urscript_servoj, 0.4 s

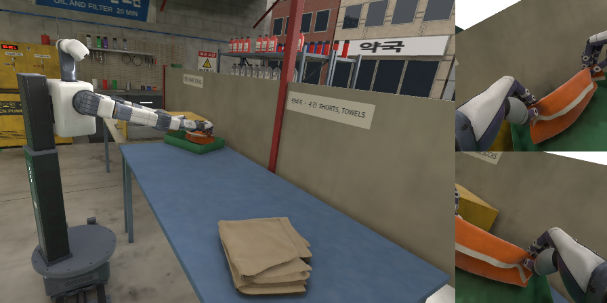R joints 74 23 -86 39 -124 0 -146, 878 -204 123, 60 25 -76, 76 10 64, 4, tips 19 32 125, 22 52 126, 3 51 128, -13 48 122, -27 49 110. L joints 78 5 -103 27 -131 -8 -120, 863 10 121, 51 -45 -73, -75 19 -64, 5, tips 17 -32 124, 21 -52 126, 3 -51 127, -13 -48 122, -28 -49 109. Torso joints 660. Base. Camera -447 -1544 580, 73 62 -30, 67 -74 8
servoj([1.2938, 0.4078, -1.4949, 0.6735, -2.1664, 0.0028, -2.5414]) # right
rq_move(243) # right
set_thumb([0.019, 0.032, 0.125]) # right
set_index([0.022, 0.052, 0.126]) # right
set_middle([0.003, 0.051, 0.128]) # right
set_ring([-0.013, 0.048, 0.122]) # right
set_little([-0.027, 0.049, 0.110]) # right
servoj([1.3615, 0.0801, -1.7944, 0.4782, -2.2850, -0.1347, -2.0875]) # left
rq_move(242) # left
set_thumb([0.017, -0.032, 0.124]) # left
set_index([0.021, -0.052, 0.126]) # left
set_middle([0.003, -0.051, 0.127]) # left
set_ring([-0.013, -0.048, 0.122]) # left
set_little([-0.028, -0.049, 0.109]) # left
set_torso([0.660])
set_base([0.000, 0.000, 0.0000])

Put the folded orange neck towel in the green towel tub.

servoj([1.3367, 0.3982, -1.6978, 0.6634, -2.1277, 0.0300, -2.3972]) # right
rq_move(255) # right
set_thumb([0.020, 0.071, 0.106]) # right
set_index([0.018, 0.027, 0.113]) # right
set_middle([0.005, 0.037, 0.120]) # right
set_ring([-0.012, 0.047, 0.121]) # right
servoj([1.2625, 0.0908, -1.4902, 0.5637, -2.4105, 0.1056, -2.2619]) # left
rq_move(255) # left
set_thumb([0.020, -0.071, 0.106]) # left
set_index([0.018, -0.027, 0.113]) # left
set_middle([0.005, -0.036, 0.119]) # left
set_ring([-0.013, -0.047, 0.121]) # left
